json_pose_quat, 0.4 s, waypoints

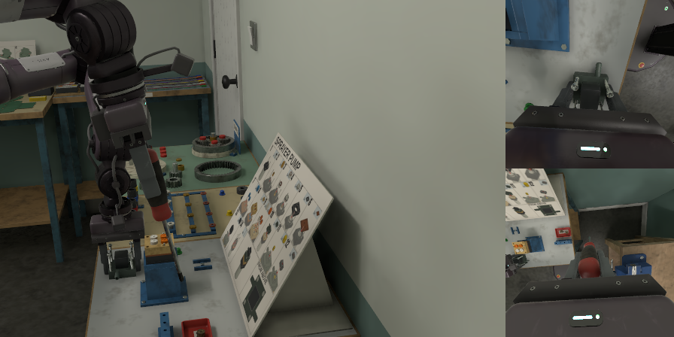R 483 -271 366, 21 0 -98, 7 -100 2, 29. L 367 165 14, 0 0 -100, -100 -8 0, 58. Base. Camera 548 -1034 646, 9 94 -33, 99 -11 -3
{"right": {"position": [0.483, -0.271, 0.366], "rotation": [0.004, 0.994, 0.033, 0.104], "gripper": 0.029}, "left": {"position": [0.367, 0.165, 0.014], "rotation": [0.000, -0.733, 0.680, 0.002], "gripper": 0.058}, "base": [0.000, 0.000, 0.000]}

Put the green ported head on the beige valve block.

{"right": {"gripper": 0.000}, "left": {"position": [0.370, 0.162, 0.021], "gripper": 0.048}}
